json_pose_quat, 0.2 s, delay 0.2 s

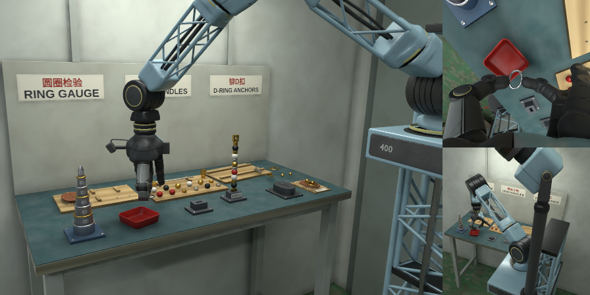R 674 -419 888, 0 0 -100, -42 -91 0, 21, tips 0 -24 158, 30 111 167, 0 20 160, -30 115 165. Base. Camera 974 553 1257, -47 -86 -22, -88 48 3
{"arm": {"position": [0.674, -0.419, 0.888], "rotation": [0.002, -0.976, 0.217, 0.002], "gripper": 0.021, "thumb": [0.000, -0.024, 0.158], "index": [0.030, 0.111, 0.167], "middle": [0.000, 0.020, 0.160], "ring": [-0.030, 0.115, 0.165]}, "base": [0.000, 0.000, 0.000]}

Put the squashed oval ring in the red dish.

{"arm": {"position": [0.700, -0.404, 0.876], "rotation": [0.002, -0.978, 0.210, -0.002], "gripper": 0.006, "thumb": [0.000, -0.022, 0.157], "index": [0.030, 0.111, 0.168], "middle": [0.000, 0.017, 0.159], "ring": [-0.030, 0.116, 0.164]}}
